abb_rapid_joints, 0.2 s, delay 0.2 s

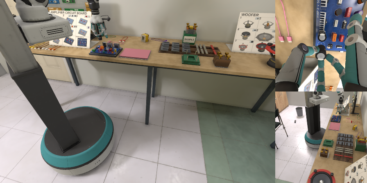R joints -25 30 121 -1 29 -139, 462 186 902, 0 -1 -100, -96 27 0, 25, tips 0 -21 147, 100 -33 140, 12 16 147, -12 17 147, -98 -32 140. Torso joints 734. Base. Camera -81 -889 1239, 52 58 -63, 74 -67 -1
MoveAbsJ [-24.9,29.9,120.8,-0.7,29.3,-139.1], vmax, fine, tool0;
g_MoveTo 25.5;
Set_thumb [0.0,-20.8,146.7];
Set_index [99.9,-32.8,139.9];
Set_middle [11.9,16.4,147.0];
Set_ring [-12.4,17.0,146.9];
Set_little [-98.0,-32.2,140.5];
Set_torso [734.3];
Set_base [0.0,0.0,0.0];

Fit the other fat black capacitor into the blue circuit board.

MoveAbsJ [-26.5,35.0,120.3,0.1,24.7,-138.2], vmax, fine, tool0;
g_MoveTo 10.4;
Set_thumb [0.0,-16.0,144.5];
Set_index [104.1,-34.2,136.4];
Set_middle [9.1,12.7,144.9];
Set_ring [-9.6,13.3,144.8];
Set_little [-97.8,-32.3,140.6];
